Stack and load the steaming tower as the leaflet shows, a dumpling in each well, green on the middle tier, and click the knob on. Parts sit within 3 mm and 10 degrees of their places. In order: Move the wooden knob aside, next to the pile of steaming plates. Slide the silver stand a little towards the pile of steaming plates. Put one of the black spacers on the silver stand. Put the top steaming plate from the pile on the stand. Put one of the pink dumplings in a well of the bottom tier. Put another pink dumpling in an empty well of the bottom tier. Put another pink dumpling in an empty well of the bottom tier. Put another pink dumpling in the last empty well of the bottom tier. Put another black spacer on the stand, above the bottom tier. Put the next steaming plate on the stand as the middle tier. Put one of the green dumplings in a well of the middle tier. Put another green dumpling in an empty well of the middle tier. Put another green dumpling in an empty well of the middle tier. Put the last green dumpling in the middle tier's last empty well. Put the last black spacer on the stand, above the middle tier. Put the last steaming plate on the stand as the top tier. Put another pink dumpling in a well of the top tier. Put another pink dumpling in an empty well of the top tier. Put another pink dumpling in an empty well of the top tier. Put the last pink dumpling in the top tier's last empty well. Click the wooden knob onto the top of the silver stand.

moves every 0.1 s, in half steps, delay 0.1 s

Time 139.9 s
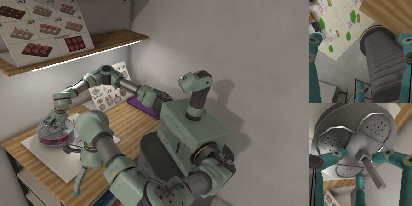C533 R388692459465590525428457555053t500460647i527516634m473515634e451626500 L470655356500600500456500590142t500582647i571459647m429459647e518606306

R625482539481546511500t500522487i484490495m517491494
R642494564474560511500t500496498i501500496m499501496
R647502583472568510500t500492499i505503497m495503497
R643510600470570511500t500495495
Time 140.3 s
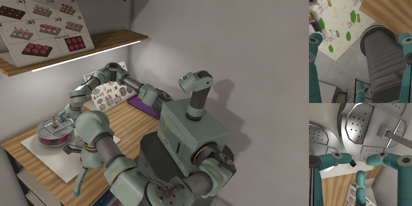C533 R408689465465591524448460575038t500469639i522512633m478513633e458626512 L470655356500600500456500590142t500582647i571459647m429459647e518606306

R637512612469572509500t500503493
R634516618471572509500
R629516622472572506500
R624518626472572506500
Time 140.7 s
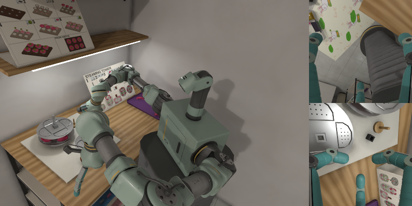C533 R430692483469593521485473595046t500469633i526515633m474515632e476635532 L470655356500600500456500590142t500582647i571459647m429459647e518606306

R621518628473572503500e672592585
R619518629472572501500e683586567
R617518630474570501500e694562551
R614518633476570500500e694542532
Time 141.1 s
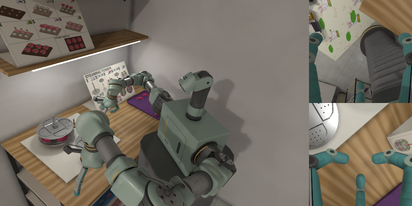C533 R452696507475595516530492595046t500469633i527515633m474515632e512653549 L470655356500600500456500590142t500582647i571459647m429459647e518606306

R613518636479570498500e694520518
R612516638479570496500e684522499
R612516638480570496500e669522486
R612518638480570496500e655524475
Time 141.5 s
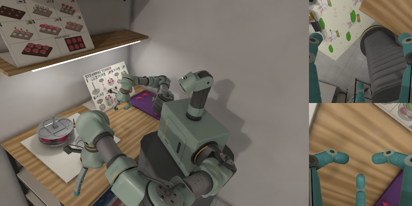C533 R469699526481597513561501580046t500469633i527515633m474515632e537656551 L470654356500600500456500590142t500582647i571459647m429459647e518606306

R611520636483570497500e632522467
R611520636485572496500e612516465
R611518636485572496500e595510467
R596516617487562495500
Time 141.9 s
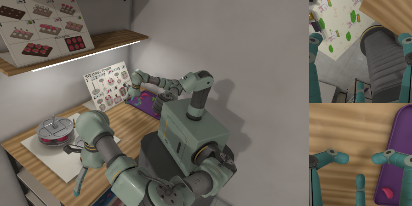C533 R487702549488599508587507549046t500469633i527515633m474515632e561660546 L470654356500600500456500590142t500582647i571459647m429459647e518606306

R568510584492544497500
R543506551498526496500e527460497
R528504533500514496500e520396506
R524502524499514498500e517336508 Le498500501
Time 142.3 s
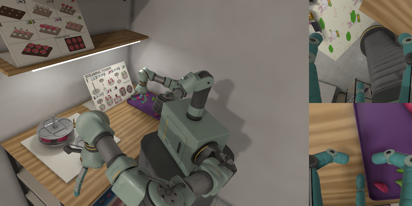C533 R498705562491599506596507526046t500469633i527515633m474515632e570659542 L470655356500600500456500590142t500582647i571459647m429459647e518606306

R523502522497516499500e504336505
R523502522496518502500e497372499
R521502523496516502500e492416497
R520500526498514501500e492440497
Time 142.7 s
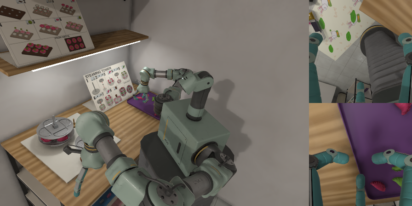C533 R502705567493600505599506516046t500469633i527515633m474515632e572632543 L470655356500600500456500590142t500582647i571459647m429459647e518606306

R522502525498514501500e494458496
R522500525498514501500e495472498
R540506546497526499500e495474498
R567514582494544496500e496486500
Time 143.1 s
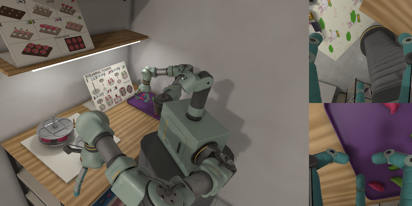C533 R505706571494600505599506509046t500469633i527515633m474515632e571627542 L470655356500600500456500590142t500582647i571459647m429459647e518607306

R590524613493558494500
R601532628493564494500
R595536620493560494500
R584538605496552495500
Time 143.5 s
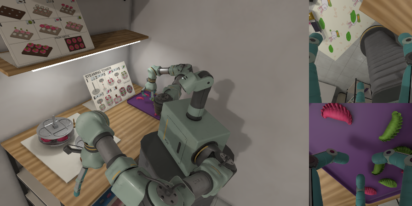C533 R519711588497600502597503478046t500469633i527515633m474515632e570626543 L470655356500600500456500590142t500582647i571459647m429459647e518606306

R563538577498540495500
R543538551500526496500
R523530527501514497500
R512518512
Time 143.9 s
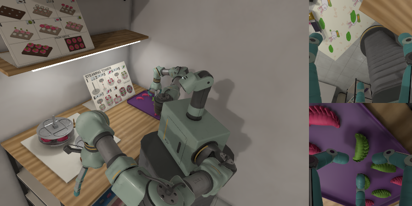C533 R529717600500600500590500457046t500469633i527515633m474515632e566633545 L470655356500600500456500590142t500582647i571459647m429459647e518606306

R506506504
hold
hold
hold
hold
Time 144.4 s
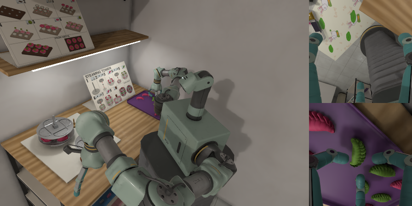C533 R530719601500600500590500455046t500469633i527515633m474515632e565635546 L470655356500600500456500590142t500582647i571459647m429459647e518606306

hold
R502498499
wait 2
R500510500
R498524501
R498532501e495532502
R498530501
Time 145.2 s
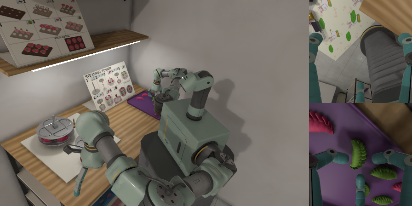C533 R529722602500600500590500456046t500469633i527515633m474515632e565636546 L470655356500600500456500590142t500582647i571459647m429459647e518606306

R502520499
hold
hold
Rt500499501i499500500
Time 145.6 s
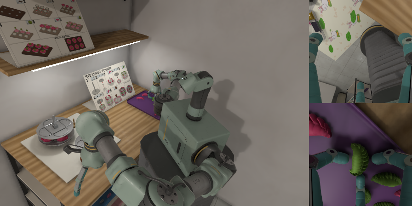C533 R529725602500600500590500455045t500469632i526515632m474515632e564640546 L470655356500600500456500590142t500582647i571459647m429459647e518607306

Rt500501500i496498499m503498499
Rt500502500m504498499
Rt500501500i501500500m499500500
R505498498m498501501
Rt500499500
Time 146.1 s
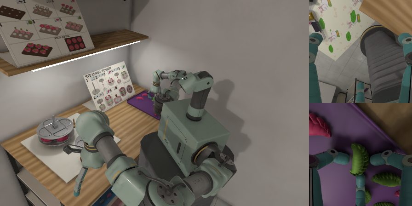C533 R529725602500600500590500456041t500470632i524514632m476514632e565640546 L470655356500600500456500590142t500582647i571459647m429459647e518607306

R505496498
Rm499501501
hold
Rt500504500i495497500m505498500
R502498499t500510500i491495500m509495500
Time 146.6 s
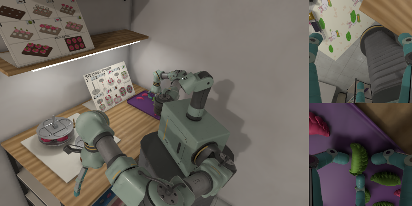C533 R530725601500600500590500455044t500469632i526515632m474515632e565640546 L470655356500600500456500590142t500582647i571459647m429459647e518607306

Rt500506500m506496500
Rt500504500i496498500m504497500
Rt500502500i498499500m503498500
hold
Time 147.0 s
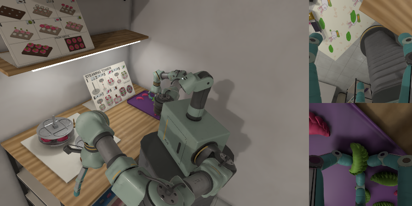C533 R530725601500600500590500455029t500477632i518511632m481511633e565640546 L470655356500600500456500590142t500582647i571459647m429459647e518607306

Rt500503500
Rt500501499i497498499m503498498
R501494497t500502499i496497498m504497498
R498478495i496497498m504498498
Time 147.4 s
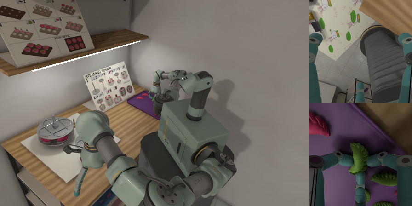C533 R530725601500600500590500456025t500479633i517510632m483510633e565640546 L470655356500600500456500590142t500582647i571459647m429459647e518607306

R489462485500498500500t500502499
R467450465500492500500t500502499i497499499m503498499
R440446439500486500500t500502499
R413448412500480500500e496448495
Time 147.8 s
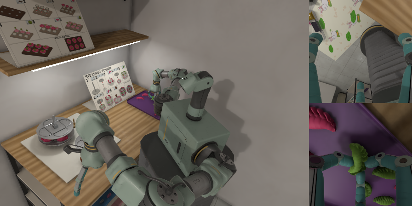C533 R528721599500600500590500457020t500479632i514508631m486508631e566636546 L470655356500600500456500590142t500582647i571459647m429459647e518607306

R396452395498478501500i499499500m501499500e483456501
R387456384498476501500t500501500e471460504
R383462381497474499500i500499500e456466509
R383466379497472499500e442472513
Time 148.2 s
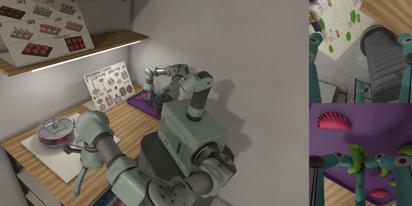C533 R511713584501600500595499467019t500480632i514508632m486508632e564628545 L470655356500600500456500590142t500582647i571459647m429459647e518607306

R383470379498472501500t500501500m501500500e430482516
R380470378498472501500m500500501e424488516
R380472378498472501500i500500501e413494517
R382472378498472501500e402498515
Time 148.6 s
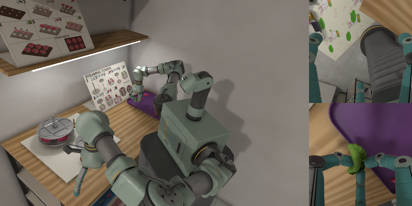C533 R491708565501600500598499483019t500480632i514508632m486508632e554624548 L470655356500600500456500590142t500582647i571459647m429459647e518607306

R383474379498472501500m501500499e389502512
R383474379498474501500t500501500e379510508
R380474378497474499500e370516503
R380474378498474501500e365524497
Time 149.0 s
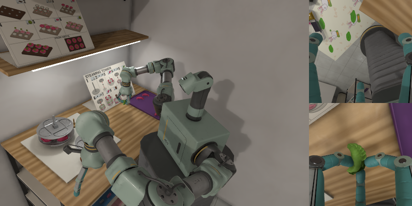C533 R471704546501600500600499499019t500480632i515508633m486508633e537623550 L470655356500600500456500590142t500582647i571459647m429459647e518607306

R380474378498472501500m500499500e359530488
R383474379498472501500e355540479
R382474378498472501500e350550468
R382476378498472501500e347564457
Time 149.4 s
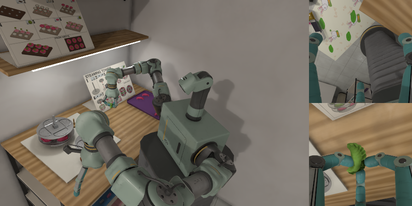C533 R450700526502600499599498514019t500481632i515508633m486508633e515628549 L470655356500600500456500590142t500582647i571459647m429459647e518606306

R382476378498472501500
R382478378498472501500
R382478378498474501500
R382480378498474501500
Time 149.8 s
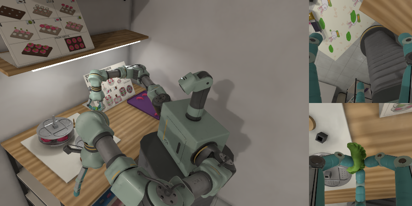C533 R430697507502600498595498530019t500481632i515508633m486508633e490638542 L470655356500600500456500590142t500582647i571459647m429459647e518606306

R383482379500474500500
R387486384500474500500
R397494393500476500500
R414502409499480503500
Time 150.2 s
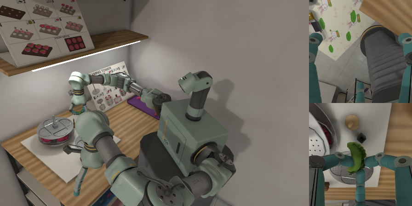C533 R409694488503600498590498544019t500481632i514508633m486508633e467649525 L470655356500600500456500590142t500582647i571459647m429459647e518606306

R434512431499486503500
R462524458
R482530480501496502500
hold
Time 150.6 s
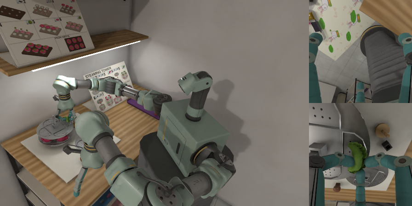C533 R396697475503600498585498552019t500481632i514508633m486508633e455651509 L470655356500600500456500590142t500582647i571459647m429459647e518606306

R501510497
hold
hold
hold
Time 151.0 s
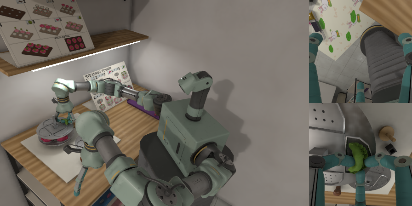C533 R396700474503600498585499552019t500481632i514508633m486508633e455652509 L470655356500600500456500590142t500582647i571459647m429459647e518606306

hold
Rt500497500i503502500m496502500
Rt500491501i509505500m491505500
Rt500489501i511507500m488507500
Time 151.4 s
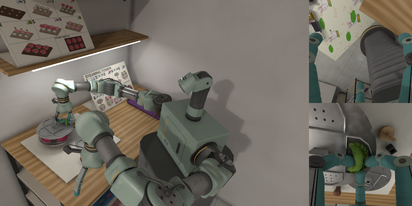C533 R396700474503600498585499552020t500480632i515509633m485508633e455652509 L470655356500600500456500590142t500582647i571459647m429459647e518606306

Ri509505500
hold
R502492499
R503476501t500500499
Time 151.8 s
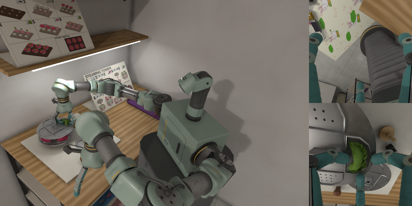C533 R396700474503600498585499552044t500470633i526515633m474515633e455652509 L470655356500600500456500590142t500582647i571459647m429459647e518606306

R511460504
R530456519
R556462541
R587476566500498500500
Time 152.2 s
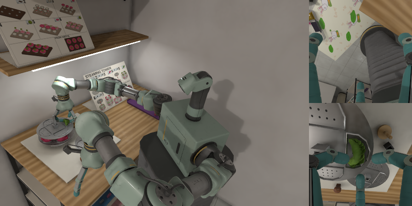C533 R398695476503600498585499552045t500470632i526515633m473515633e458649513 L470655356500600500456500590142t500582647i571459647m429459647e518606306

R613488587500496500500
R630498600500496500500
R640506606500496500500
R640510606500496500500
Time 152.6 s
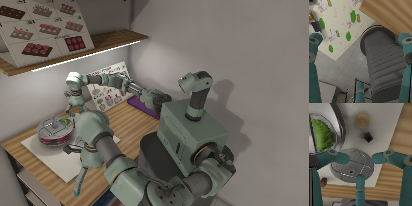C533 R413693488502600498584499554045t500470632i526515633m473515633e470647527 L470655356500600500456500590142t500582647i571459647m429459647e518606306

R641512606500496500500
R641514606
R641516606500496500500e654422560
R641516606e659432547
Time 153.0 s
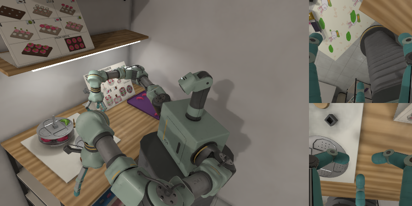C533 R438696507501600499583499556045t500470632i526515633m473515633e501632546 L470655356500600500456500590142t500582647i571459647m429459647e518606306

R640518606500496500500e660444534
R640518608e658452521
R640520608500498500500e657460509
R641520606500498500500e652466498
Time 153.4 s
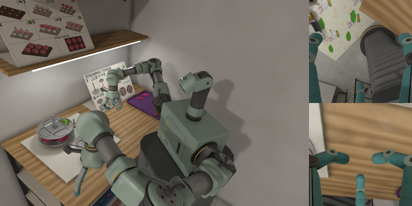C533 R458699523501600499582500557045t500470632i526515633m473515633e521625550 L470655356500600500456500590142t500582647i571459647m429459647e518607306

R641520606500496500500e648474489
R640520606e638480480
R640520606500496500500e633486474
R640522606501496502500e621490468
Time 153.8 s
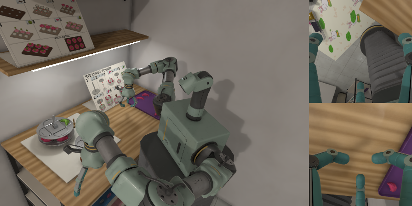C533 R481703540501600499581500559045t500470632i526515633m473515633e547620548 L470654356500600500456500590142t500582647i571459647m429459647e518606306

R637522605503496501500e610496466
R632524599502496499500e581478466
R627524594500496500500e528430465
R626526595e493410470
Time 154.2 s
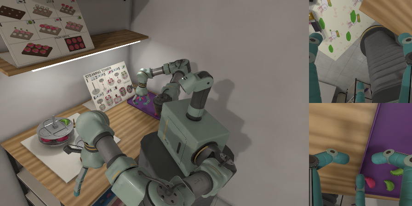C533 R503707557500600499580500561045t500470632i526515633m473515633e566619543 L470655356500600500456500590142t500582647i571459647m429459647e518607306

R625528599503498501500e482428480
R616532593e494472492
R602536581e507508501
R575538556503498501500e501520508
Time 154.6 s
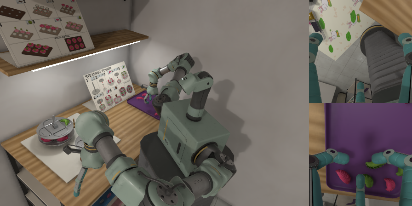C533 R524712572500600499579501562045t500470632i526515633m473515633e566608539 L470655356500600500456500590142t500582647i571459647m429459647e518607306

R549538535e491518510
R524528515e485512511
R510514507
hold
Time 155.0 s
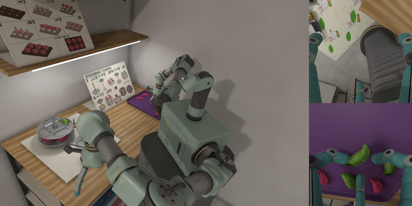C533 R534719580500600500578501563045t500470632i526515633m473515633e566611540 L470655356500600500456500590142t500582647i571459647m429459647e518607306

hold
hold
R503510503500494500500
R502522505500488500500
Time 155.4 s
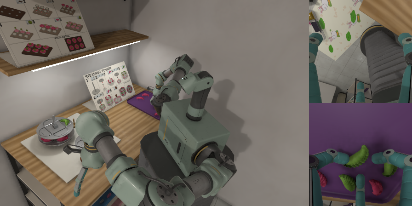C533 R534719580500600500578500563045t500470632i526515633m473515633e565611541 L470655356500600500456500590142t500582647i571459647m429459647e518607306

R502530505500486500500
R502530504
R503522501
hold
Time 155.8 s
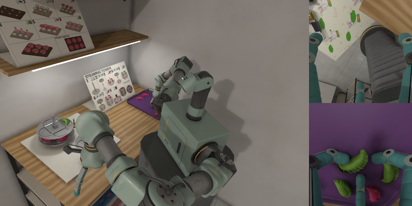C533 R534724581500600500574500568045t500470632i526515633m473515633e565615542 L470655356500600500456500590142t500582647i571459647m429459647e518607306

hold
hold
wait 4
Rt500506500i493496500m507496500
Rt500510500i490495500m510495500
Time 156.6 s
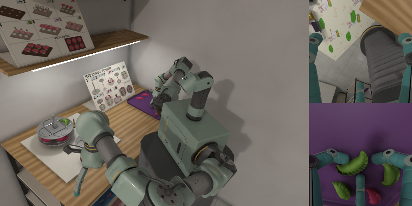C533 R534725581500600500574500568045t500470632i526515632m473515632e564616542 L470655356500600500456500590142t500582647i571459647m429459647e518607306

Rt500505500i494497500
R502498499t500503500i496498500m504498500
Rt500502500m502499500
hold
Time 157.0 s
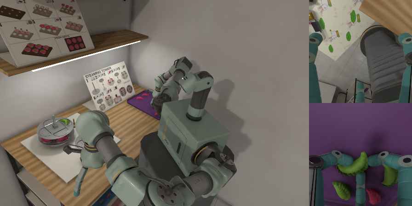C533 R534725581500600500574500568027t500477632i518511632m482511632e564616543 L470655356500600500456500590142t500582647i571459647m429459647e518607306

Rt500501500i500500501m500500501
Rt500501499i497498499m503498499
Rt500502499i496497498m504497498
hold
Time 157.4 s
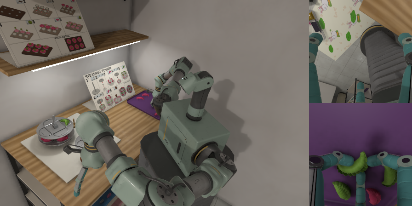C533 R534725581500600500574500568025t500478632i518510632m483510632e564616542 L470655356500600500456500590142t500582647i571459647m429459647e518607306

R501488497t500502499i497498498m503498498
R500472496i497499499
R486456484500502500500t500502499e484456489
R465446461500506500500m502499500e462434488
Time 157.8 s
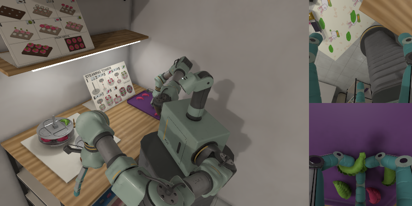C533 R534724581500600500574500568020t500480632i514508631m486508631e564615542 L470655356500600500456500590142t500582647i571459647m429459647e518607306

R438446434500512500500t500502500
R411448408500518500500i499499500
R394454390500522500500m501499500
R387460380498524501500
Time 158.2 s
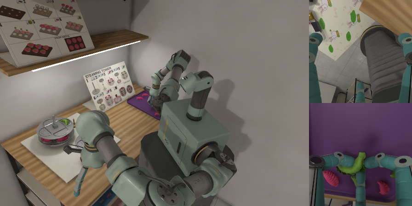C533 R522715570500600500578499562018t500481632i514508631m487508632e553599539 L470655356500600500456500590142t500582647i571459647m429459647e518607306

R385466374498524501500i500500501m500499500
R383468375499526503500
R382470373499526503500
R382472373499526503500t500500501e380460466
